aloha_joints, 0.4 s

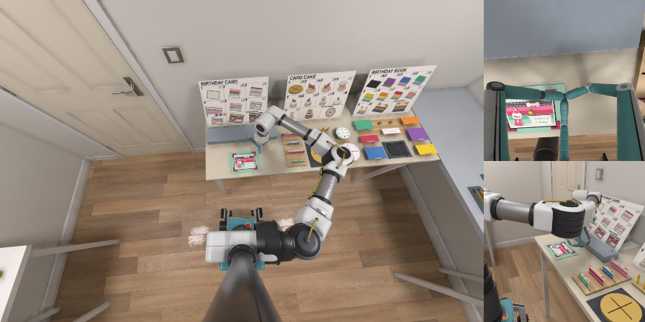R joints 88 39 -86 91 -96 89 -8, 561 -122 35, 1 0 -100, -50 -87 0, 5, tips 0 -7 166, 8 5 167, -9 5 167. Torso joints 286. Base. Camera 112 -9 985, 36 0 -93, -2 -100 0
[1.535, 0.680, -1.504, 1.594, -1.683, 1.558, -0.141, 0.03, 0.000, -0.007, 0.166, 0.008, 0.005, 0.167, -0.009, 0.005, 0.167, 0.286, 0.000, 0.000, 0.000]

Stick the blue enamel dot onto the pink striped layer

[1.491, 0.604, -1.548, 1.750, -1.727, 1.525, 0.095, 0.00, 0.000, 0.001, 0.161, -0.005, -0.002, 0.159, 0.004, -0.001, 0.159, 0.286, 0.000, 0.000, 0.000]
